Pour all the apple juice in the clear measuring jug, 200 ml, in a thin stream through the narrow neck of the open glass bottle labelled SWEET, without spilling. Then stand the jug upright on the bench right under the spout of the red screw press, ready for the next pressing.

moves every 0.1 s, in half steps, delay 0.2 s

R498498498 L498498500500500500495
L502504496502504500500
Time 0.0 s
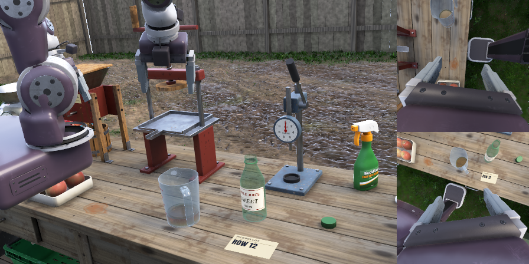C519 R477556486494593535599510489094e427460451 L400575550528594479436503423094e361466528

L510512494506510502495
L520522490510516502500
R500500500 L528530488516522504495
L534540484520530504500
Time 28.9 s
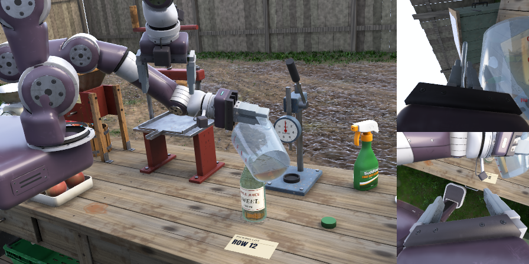C519 R478556486494593535599510489094e427460451 L534583503592519467494593536013e423533515

L496494502
L496494502498500500500
L496494502498500500500
hold
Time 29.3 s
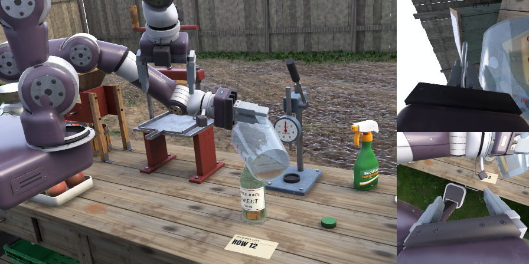C519 R478556486494593535599510489094e427460451 L534583504592519466494594535013e423533516

L494494500498500498500
L494494502
L496494502498500500500
L496496502498500500500
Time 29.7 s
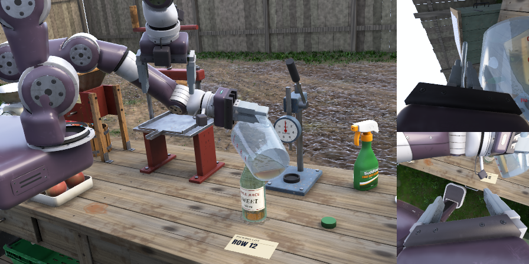C519 R478556486494593535599510489094e427460451 L534583504592518466494594534013e423533516

hold
L496494502498500498500
hold
L496494500498500500500
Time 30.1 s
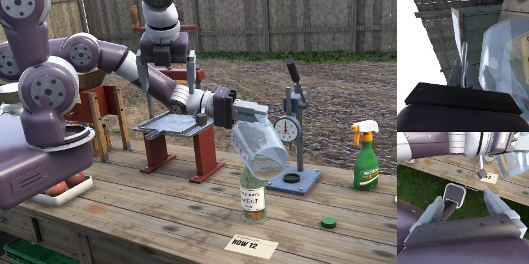C519 R478556486494593535599510489094e427460451 L533582505592518466494594532013e423533516

L496494500498500500500
L494494502
L494494502498500498500
L496494502
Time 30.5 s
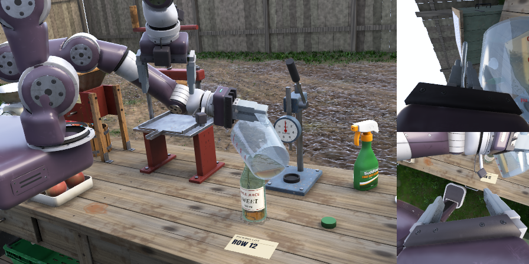C519 R478556486494593535599510489094e427460451 L533582505592517465494595531013e423533517

L496496502498500500500
L496496502498500500500
L496494502
L496494502498500498500
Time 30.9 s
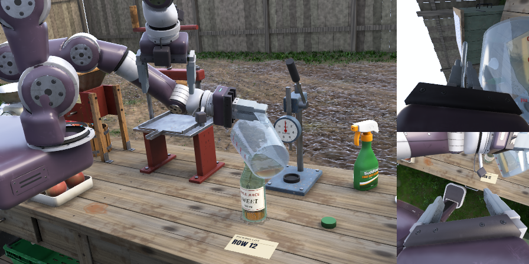C519 R478556486494593535599510489094e427460451 L533582506592516465494595530013e423533517

hold
L494496502498498500500
L496494502498498500500
hold
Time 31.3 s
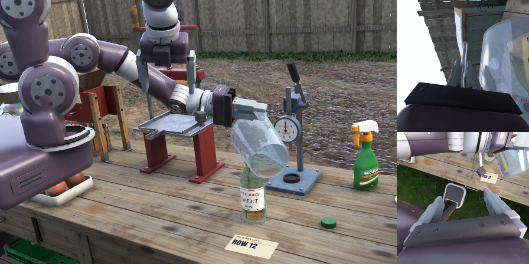C519 R478556486494593535599510489094e427460451 L533581506592515465495596528013e423533517

hold
hold
hold
L494496500498502498500
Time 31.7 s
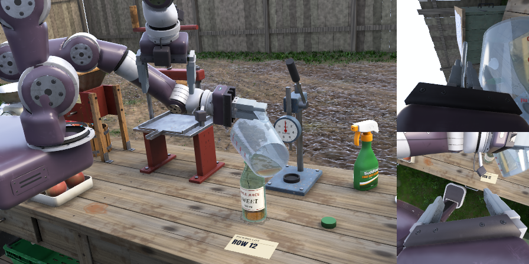C519 R478556486494593535599510489094e427460451 L533581507593515466495596528013e423533517

hold
L496494502498500500500
L496494502
L496494502498500498500
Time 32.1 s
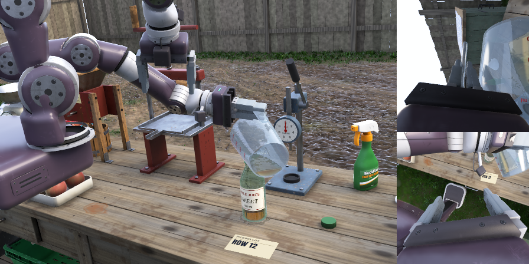C519 R478556486494593535599510489094e427460451 L533581507592514465495596527013e423534518

L496496502498500498500
L496494502
L496494502498500500500
L496494502
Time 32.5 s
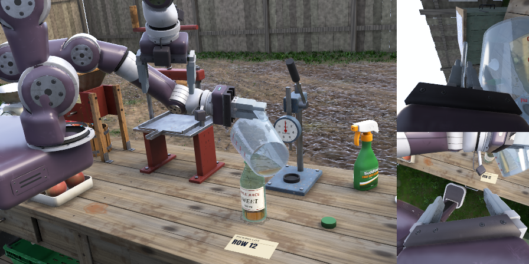C519 R478556486494593535599510489094e427460451 L533581507593514465495597526013e423534518

L496494502498500498500
L494494502498500498500
hold
L496496502498500500500
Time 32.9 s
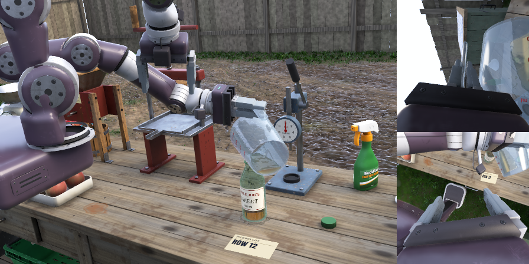C519 R478556486494593535599510489094e427460451 L533580508593513465496597524013e423534518

L496496502
L496494502498500500500
L496494500498500498500
L496494500498500498500
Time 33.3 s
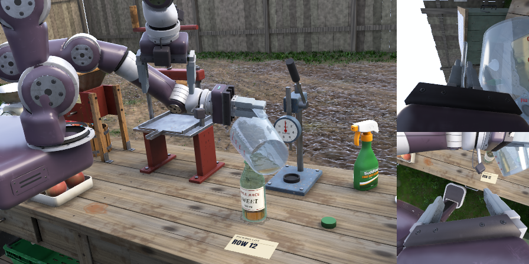C519 R478556486494593535599510489094e427460451 L533580509593513464496597523013e422534519

L496496502
L496494502498500500500
L494496502
L494496502498500498500
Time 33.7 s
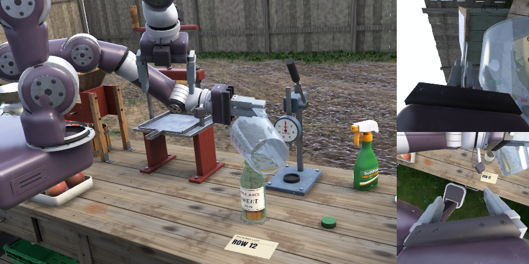C519 R478556486494593535599510489094e427460451 L533579509593512464496598522013e422534519

L496496502498500498500
L496494502498500500500
L496494502498500500500
hold
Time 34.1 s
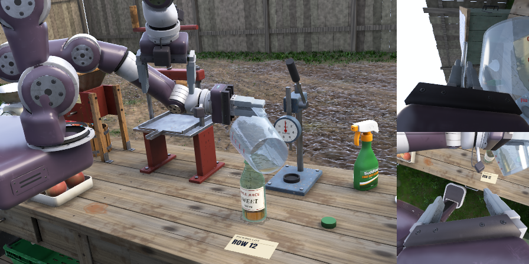C519 R478556486494593535599510489094e427460451 L533579510593511464497598520013e422534520

L496496502498500498500
hold
L494496502498500500500
L494496502496500500500
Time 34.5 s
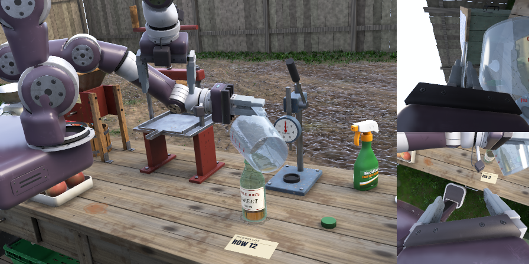C519 R478556486494593535599510489094e427460451 L533579510593510464497598519013e422534520

L496494502
L496494502
L496494502
L496496502498500498500
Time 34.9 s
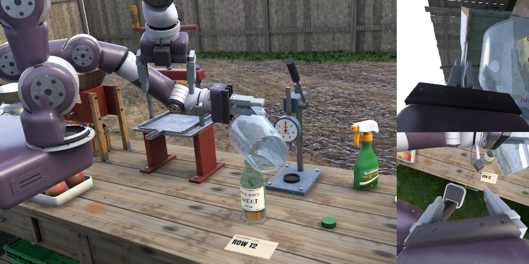C519 R478556486494593535599510489094e427460451 L532578511593509464497598517013e422534520

L496496502
L494496502498500500500
L496496502498500500500
L496496502
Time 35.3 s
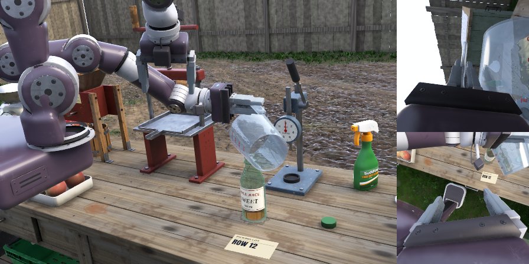C519 R478556486494593535599510489094e427460451 L532578511593509464497599516013e422534521

L496496502498500498500
hold
L496496500498500500500
L496494502496500500500
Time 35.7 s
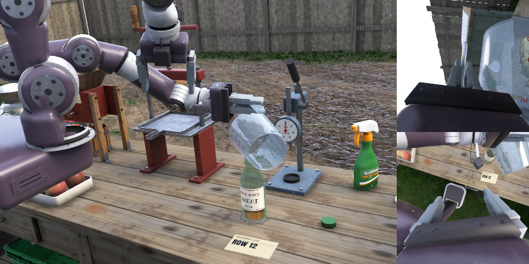C519 R478556486494593535599510489094e427460451 L532578512593508464498599515013e422535521

L494494502
L494496502
L496496502
L496496502498500498500
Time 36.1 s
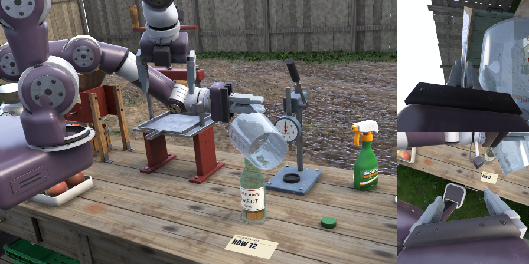C519 R478556486494593535599510489094e427460451 L532578512593507463497599513013e422535522

hold
L496496502498500500500
L496494502498500500500
hold
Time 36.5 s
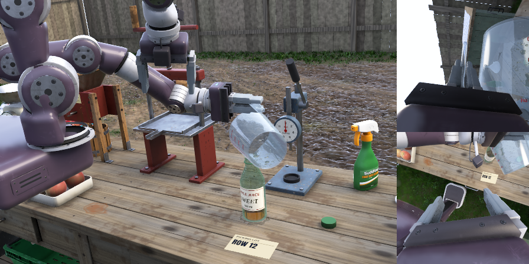C519 R478556486494593535599510489094e427460451 L532578513593506463498599512013e422535522

hold
hold
hold
L496496500498500500500
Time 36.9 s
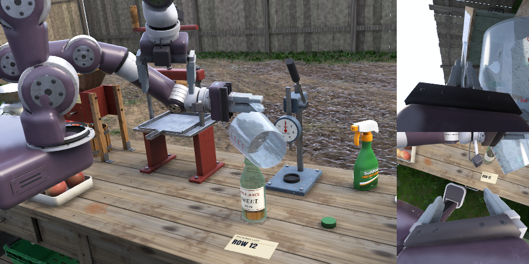C519 R478556486494593535599510489094e427460451 L532577513593506463498599511013e422535522

hold
L494496502498500498500
L494496502
L496496502498500500500
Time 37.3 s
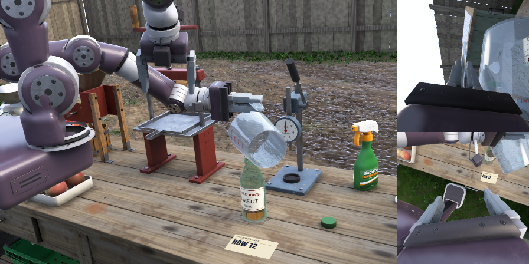C519 R478556486494593535599510489094e427460451 L532577513593506463498599511013e422535522

L496494502498500500500
L496494502
L496496502498500498500
L496496502
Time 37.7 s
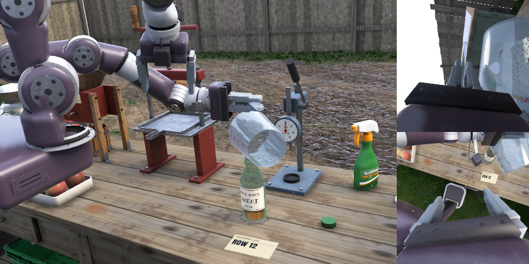C519 R478556486494593535599510489094e427460451 L532577514593505463498600509013e422535523

L496496504498500500500
L496494504496500500500
hold
L494494502498500498500
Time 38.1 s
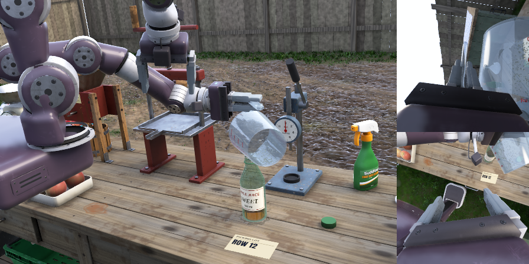C519 R478556486494593535599510489094e427460451 L532577515593505463498600508013e422536523

L494494502498500498500
L496494504496500498500
L496496504
L496496504496500500500
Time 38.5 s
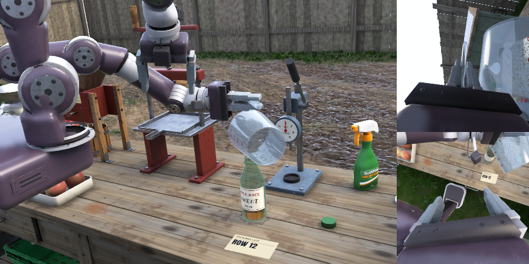C519 R478556486494593535599510489094e427460451 L531576515593503463499600506013e422536523

L494494504496500500500
L494494504496500498500
L494494506496500498500
L496494506496500498500
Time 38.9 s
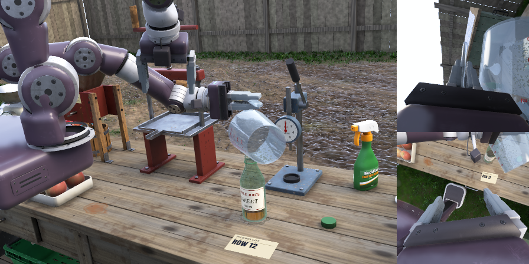C519 R478556486494593535599510489094e427460451 L531576517593502463499600503013e421536524

L496494506496500498500
L494496506496500498500
L494496506496500500500
L494496504496500500500
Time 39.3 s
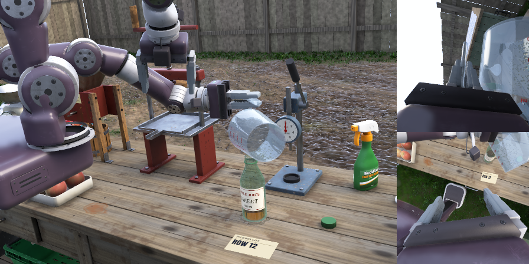C519 R478556486494593535599510489094e427460451 L531575518593500463500600500013e421538525

L496494504496500498500
L496494504496498498500
L496494504
L496496502498500500500
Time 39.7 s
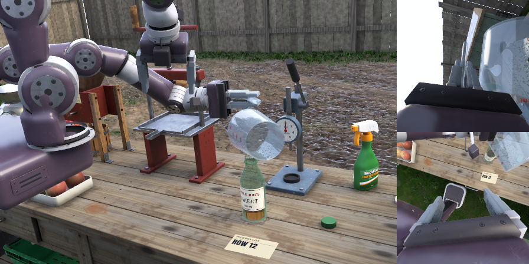C519 R478556486494593535599510489094e427460451 L531575519593499463500600498013e421538526

L496496502
L496496502498500498500
L496496502498500498500
hold
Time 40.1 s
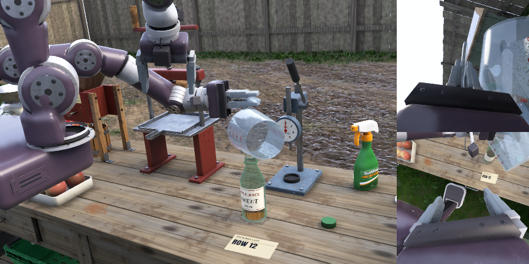C519 R478556486494593535599510489094e427460451 L531575520593498463500600496013e421538526

L496496498
L496498492502500500500
L498500486508500502500
L500502478514500502500
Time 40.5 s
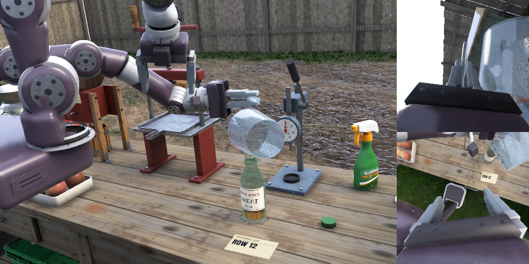C519 R478556486494593535599510489094e427460451 L531575520593497463501600496013e421538526

L502504470518500504500
L502508462522500506500
L504510458528500506500
L504510458530500506500
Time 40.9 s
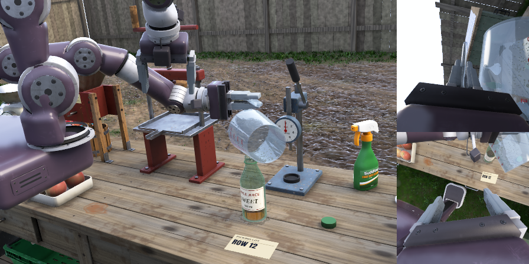C519 R478556486494593535599510489094e427460451 L531576516593502463499600505013e422536524

L504508458528500506500
L504502464526500504500
L502498472522500504500
L500496478516502504500
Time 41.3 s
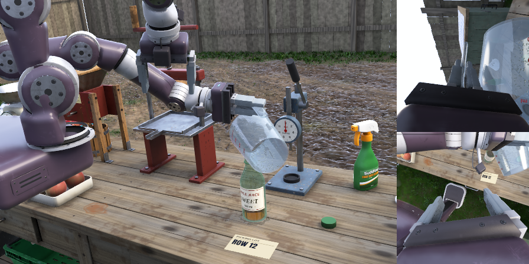C519 R478556486494593535599510489094e427460451 L533579507593514465495596526013e423532518

L498496486510500502500
L498494494
hold
L496496498
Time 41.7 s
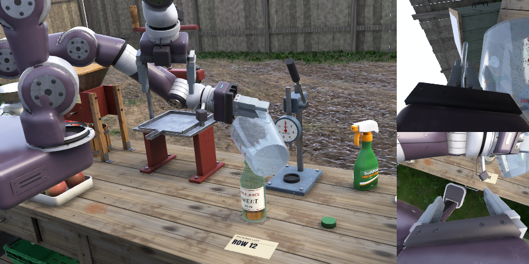C519 R478556486494593535599510489094e427460451 L534579503592521467493592538013e423529514

hold
hold
hold
hold
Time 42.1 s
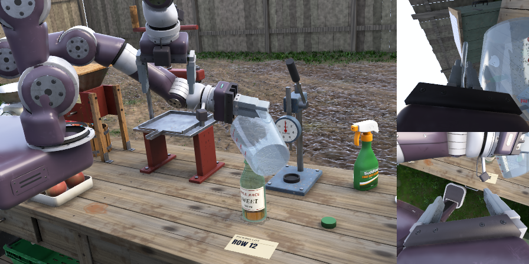C519 R478556486494593535599510489094e427460451 L534579502592521468493592538013e423529514

hold
hold
hold
hold
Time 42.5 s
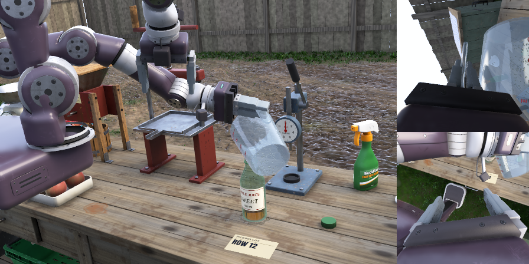C519 R478556486494593535599510489094e427460451 L534579502592521468493592538013e423529514

hold
hold
hold
hold
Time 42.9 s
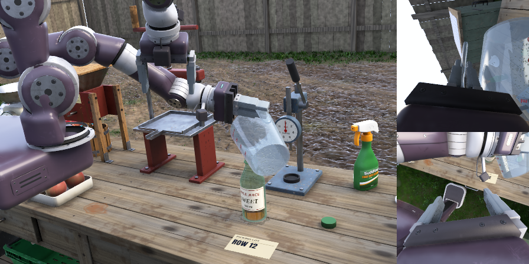C519 R478556486494593535599510489094e427460451 L534579502592521468493592538013e423529514

hold
hold
hold
hold
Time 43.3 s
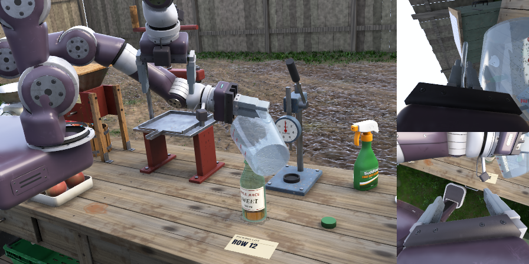C519 R478556486494593535599510489094e427460451 L534579502592521468493592538013e423529514

hold
hold
hold
hold
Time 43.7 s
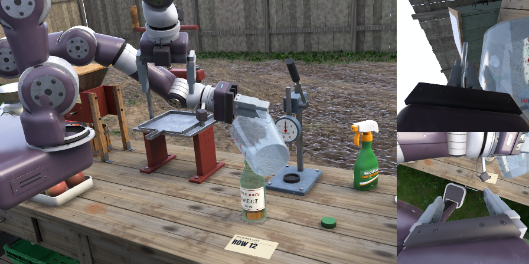C519 R478556486494593535599510489094e427460451 L534579502592521468493592538013e423529514

hold
hold
hold
hold
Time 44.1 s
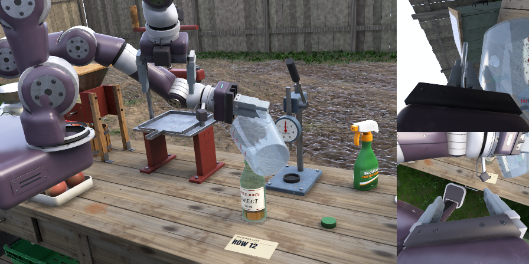C519 R478556486494593535599510489094e427460451 L534579502592521468493592538013e423529514

hold
hold
hold
hold
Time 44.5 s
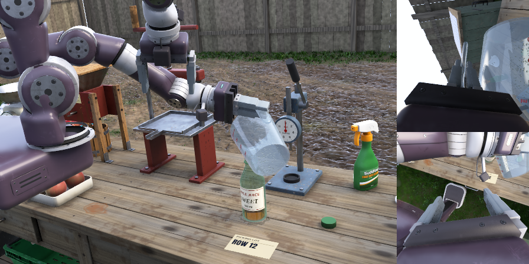C519 R478556486494593535599510489094e427460451 L534579502592521468493592538013e423529514

hold
hold
hold
hold
